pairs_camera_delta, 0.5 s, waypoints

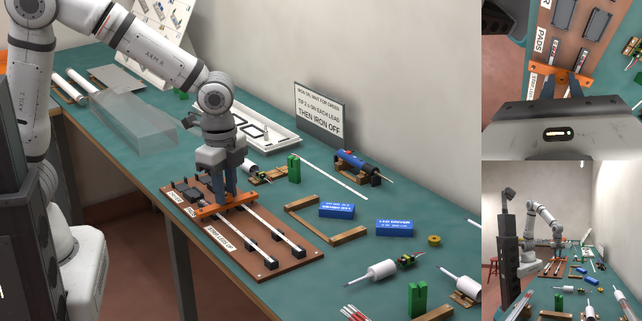R -30 70 1493, 8 90 44, 61 -39 69, 27. Base. Camera 761, -8 -90 -43

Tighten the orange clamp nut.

position x=-1 y=+0 z=+1 rotation rx=+4.9 ry=+56.5 rz=+28.0 grip=-27 | base forward=+0 left=+0 turn_left=+0.0
